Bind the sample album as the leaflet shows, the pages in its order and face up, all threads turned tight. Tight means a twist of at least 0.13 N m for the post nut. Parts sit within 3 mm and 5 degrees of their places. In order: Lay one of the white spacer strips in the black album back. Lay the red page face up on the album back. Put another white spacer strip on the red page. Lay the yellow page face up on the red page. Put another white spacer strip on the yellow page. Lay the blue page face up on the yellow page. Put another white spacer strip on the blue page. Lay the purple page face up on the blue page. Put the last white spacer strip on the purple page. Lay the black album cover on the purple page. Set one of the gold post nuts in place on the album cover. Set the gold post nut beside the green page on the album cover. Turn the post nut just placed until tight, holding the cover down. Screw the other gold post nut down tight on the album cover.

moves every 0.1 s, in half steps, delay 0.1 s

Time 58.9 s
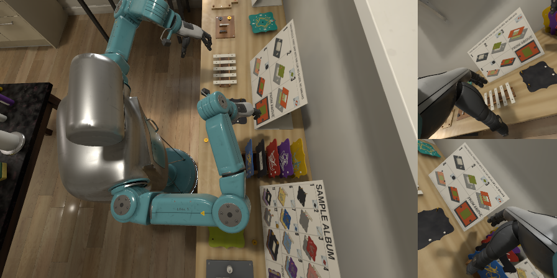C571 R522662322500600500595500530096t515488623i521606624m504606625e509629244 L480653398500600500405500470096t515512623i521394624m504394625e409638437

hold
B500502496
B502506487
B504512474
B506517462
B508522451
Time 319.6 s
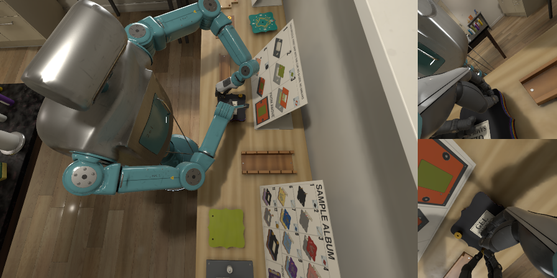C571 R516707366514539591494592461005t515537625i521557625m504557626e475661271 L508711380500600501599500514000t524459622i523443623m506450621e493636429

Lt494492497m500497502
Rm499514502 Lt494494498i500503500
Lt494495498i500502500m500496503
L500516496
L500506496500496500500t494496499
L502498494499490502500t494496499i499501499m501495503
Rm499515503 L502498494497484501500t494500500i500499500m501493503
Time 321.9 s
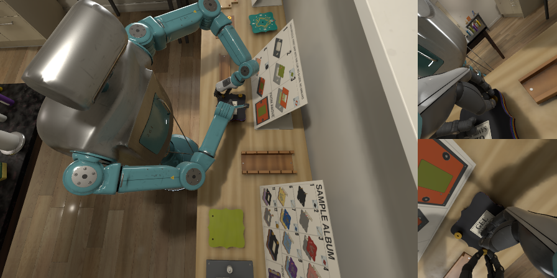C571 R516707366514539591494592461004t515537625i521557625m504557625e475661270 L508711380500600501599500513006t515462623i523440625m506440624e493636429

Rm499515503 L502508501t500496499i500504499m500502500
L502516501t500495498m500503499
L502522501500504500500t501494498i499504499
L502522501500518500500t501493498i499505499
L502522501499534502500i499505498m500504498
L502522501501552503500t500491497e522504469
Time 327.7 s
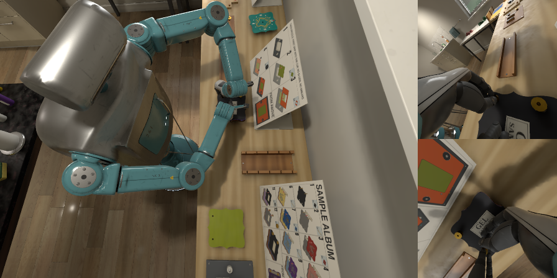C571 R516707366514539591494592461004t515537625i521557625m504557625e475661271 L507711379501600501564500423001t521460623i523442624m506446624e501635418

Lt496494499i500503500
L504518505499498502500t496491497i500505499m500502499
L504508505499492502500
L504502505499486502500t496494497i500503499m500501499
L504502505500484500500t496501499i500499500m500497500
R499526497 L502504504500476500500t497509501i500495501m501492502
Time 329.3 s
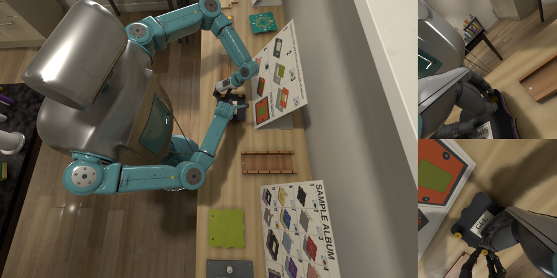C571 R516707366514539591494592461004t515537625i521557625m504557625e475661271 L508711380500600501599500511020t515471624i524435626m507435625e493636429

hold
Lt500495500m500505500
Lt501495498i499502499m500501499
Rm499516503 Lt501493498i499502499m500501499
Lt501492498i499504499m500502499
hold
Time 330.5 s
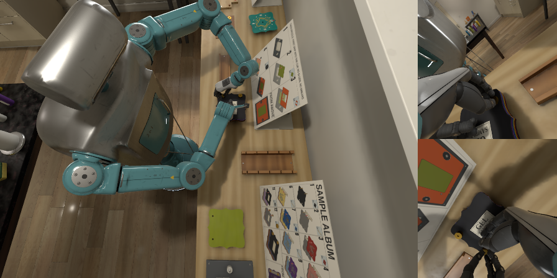C571 R517707366514539591494592461005t515537625i521557625m504557626e475661271 L508711380501600500599499512004t515461623i524443625m507442624e493636430

Rm500515502 L502522501502524501500t501495499i499504499m499503499
L502522501499540502500t500494498
L501522503499556502500t500493498i499505499m499504499e522504469
Rm499516503 L501522503501564503500m500503499e524500466
R502526497 L502522501501568503500t499494498
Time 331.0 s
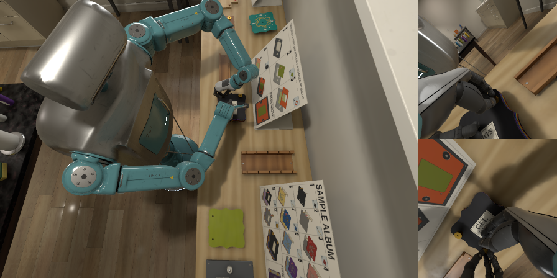C571 R516707366514539591494592461004t515537625i521557625m504556625e475661271 L508711380501600500599499486002t518461623i523442625m506443624e496636426

L502524501499568502500t498495498i500503499m500501499
L502524504500568500500t497496499i500503499
Rm499516503 L502524504500562500500t496497499i500503499m500499500
L503524502499552502500t496496499
L503524502499536502500t496495498i500503499m501500500
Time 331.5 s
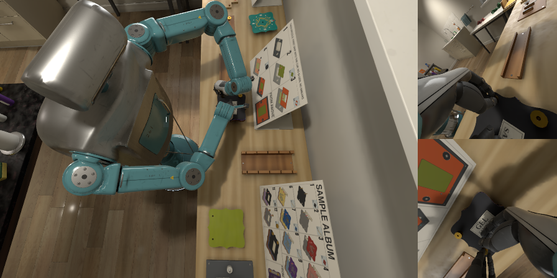C571 R516707366514539591494592461004t515537625i521557625m504557625e475662271 L507710380501600501575500434002t520461623i523443624m506444623e500636419

R502528497 Lt496494498i500504499m500501500
Rm499516503
Lt496492498m500501500
Li499504499
L503522502
L503514502499496502500t496494498
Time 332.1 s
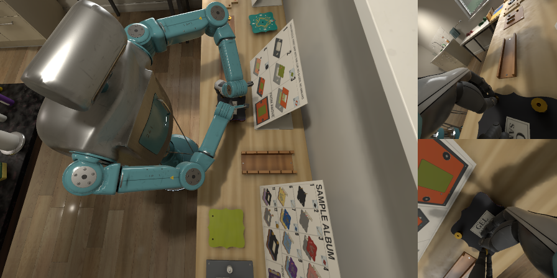C571 R516707366514539591494592461004t515537625i521557625m504557625e475662271 L507710380501600502564501423002t520460623i523443624m506444624e501635418

L503504502498490503500t496495498i500503499
L503504502497486501500t496499499i500501500m500499500
L503504502498480499500t497505501i500496501m501495501
R499526497 L503504502500470500500t498510501i500493501m501492501e497498505
Rm500516503 L504506500499458502500i500491501m501492501
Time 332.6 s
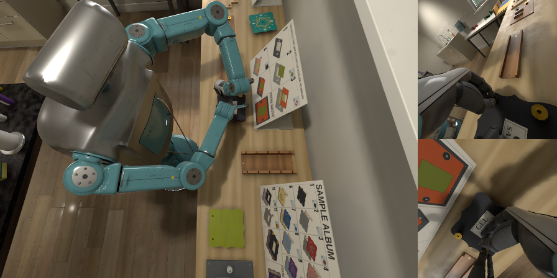C571 R517707366514539591494592461004t515537625i521557625m504557625e475662271 L507710380501600501573500432004t516462623i523443624m506441624e500636419

L504506500499442502500t500509501i500493501m500496501
L502502501500430500500i500497500
Rm500516502 L504502500498426499500t500501500i501500500
L504502500498428499500i500501500e478498534
L503502502500438500500t500499500
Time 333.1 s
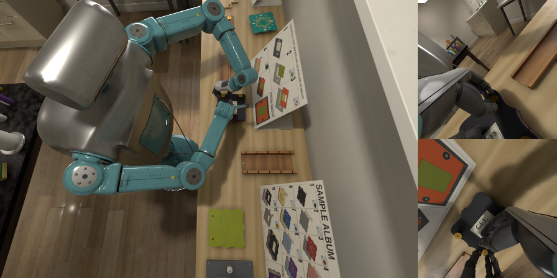C571 R516707366514539591494592461004t515537625i521557625m504557625e475661271 L508711380501600501599500483021t515472624i524435625m506436626e497637424

L503502502500450500500
L502504501499472502500
Lt500498500i500503500m500503500
Lt500496500i500506500m500506500
Lt500496500
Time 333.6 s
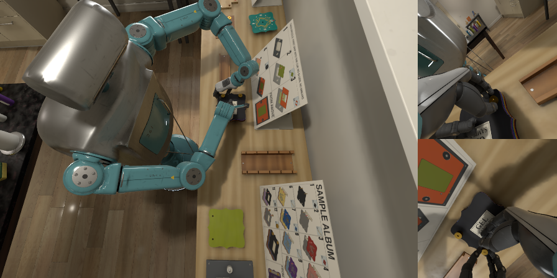C571 R516707366514539591494592461004t515537625i521557625m504557625e475662271 L508711380500600501599500513018t515470624i524437626m506437626e493636429

L503502502500500500500t500498500
Lt501494498i500503498m500502498
Rm499517504
Lt501493498i499505498m500503498
L502504501i499504500m500503500
hold
Lt500496499
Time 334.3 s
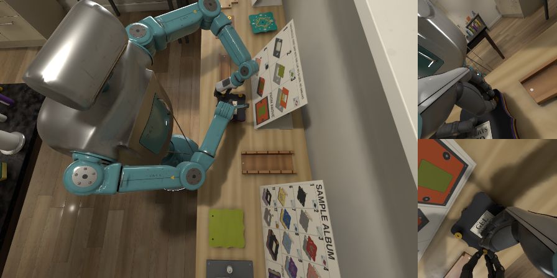C571 R517707366514539591494592461005t515537625i521557625m504558626e475661271 L508711380500600501599500513007t516464623i523443625m507442624e493636430

Rm500515502 Lt500496499i500503499m500503499
L504514500t500495499
L504522500500502500500t500494498i499503498m499504498
Rm499515502 L503522502500516500500t500493498i499504498
L502522501499532502500t500493498m499505498
Rm499515502 L502522501499550502500t500492498i499505499e522502469
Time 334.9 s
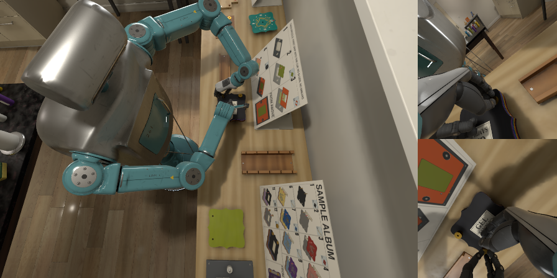C571 R516707366514539591494592461005t515537625i521557625m504557626e475662271 L508711380501600501600499509004t516462622i523443624m506443625e493637429

Rm499515502 L502522501500562500500t500491497i499505499m500506497
L502522501500566500500
L501524503501568503500
Rm499516503 L502524504501568503500t497493498i500504499m500502499
L502524504499566502500t496494498
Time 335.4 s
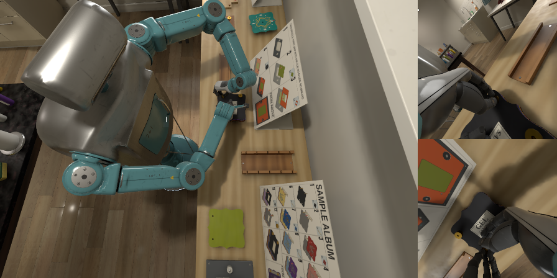C571 R516707366514539591494592461004t515537625i521557625m504556624e475662271 L507711380500600501591500458002t520462623i523444625m506446623e498636422

Rm499516504 L502524504497558501500i500504499m500499500
L505524503498546499500t496495498
L506524502500526500500i500503499
L506524502499510502500
Lt498494498
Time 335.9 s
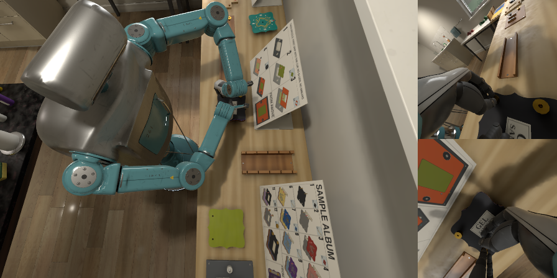C571 R516707366514539591494592461005t515537625i521557625m504558626e475662271 L507710380501600502564501423002t518462623i523444624m506446623e501636418

Lt498492498i500504499m500501500
Lt498491498i500505499m500502500
L506518502497498501500t498491497
Rm499514502 L505508503497492501500e499496502
L505504503497488501500t498494498i499504499m500499500
L506504502500484500500t499500500i500499500m500494501
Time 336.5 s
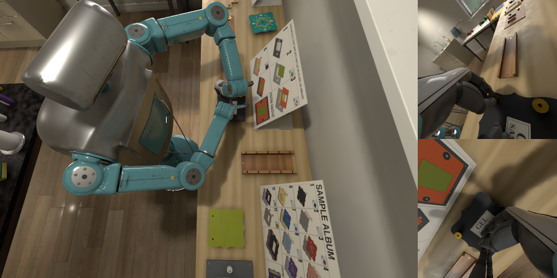C571 R517707366514539591494592461005t515537625i521557625m504557626e475662271 L507710380500600501566501425000t517461623i524444625m506448623e501635418

Rm500514502 L504504500500476500500t499507501i500494500m501489502
L503506499498464499500t500510502i500492501m501489502
L502506501498450499500i500492501
L503504502500436500500t500507501
Rm500515503 L503502502499428502500t500503500i500499500
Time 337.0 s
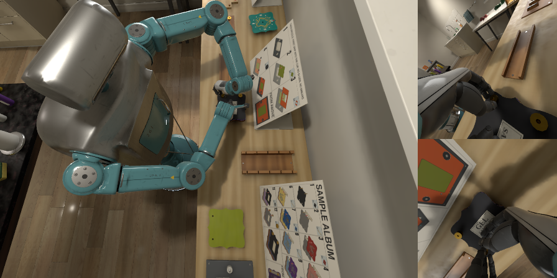C571 R517707366514539591494592461004t515537625i521557625m504556625e475661271 L507711380501600501584500446017t515469624i523437625m507437625e499636421

L504502500499426502500t500501500e481498530
L504502500500432500500
L503502502500442500500t500499500
L503502502498462499500
L503504502498482499500
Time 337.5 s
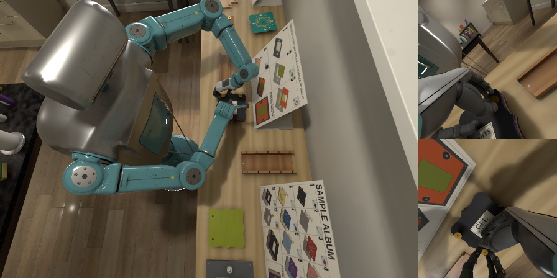C571 R516707366514539591494592461004t515537625i521557625m504557625e475661271 L507711380500600501600500505021t515471624i523436625m507436625e494636428

Lt500495500i500504500m500505500
hold
Rm499515503 Lt500498500i500505500
Lt500497499i500501500m499500500
Lt500493498i500502499m500501499
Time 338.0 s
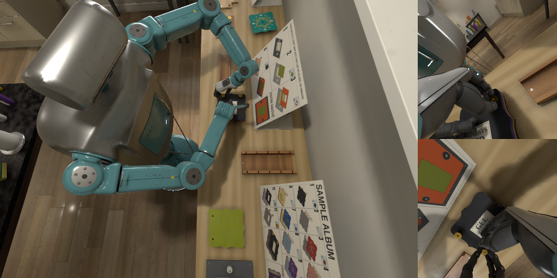C571 R517707366514539591494592461004t515537625i521557625m504557625e475661271 L508711380501600501599499513014t515469625i524439625m507440625e493636430

Lt501491498i500502499m500502499
Li500503499
hold
Rm500515503 Lt501494498
Lm500502499
L502508501
L502518501t500496499
L502522501499510502500
L502522501501524503500
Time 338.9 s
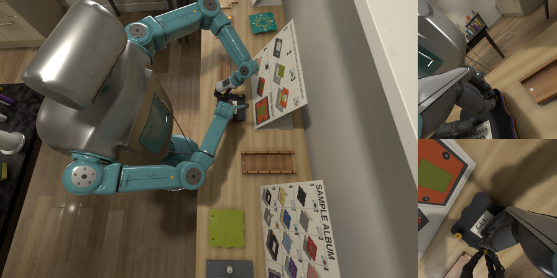C571 R516707366514539591494592461005t515537625i521557625m504557626e475661271 L508711380501600500599499512006t516462623i524441625m507441624e493636430

L500522500502542501500
L499522502502556501500e523504467
Rm499514502 L501520503501564503500m500501500e524500466
L501520503501566503500
L500520504501568503500
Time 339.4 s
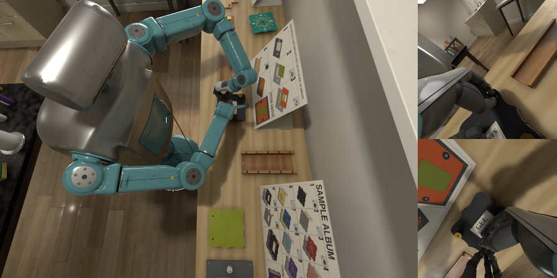C571 R516707366514539591494592461004t515537625i521557625m504557625e475662271 L507711379501600501595499469004t520460622i524439625m506443624e497636424

L501522506501568503500
L501522503501562503500t496498500i499504499m500502499
L499522502501552503500
L500522504501536503500t495496500i499505499m500503499
L500522504498518503500
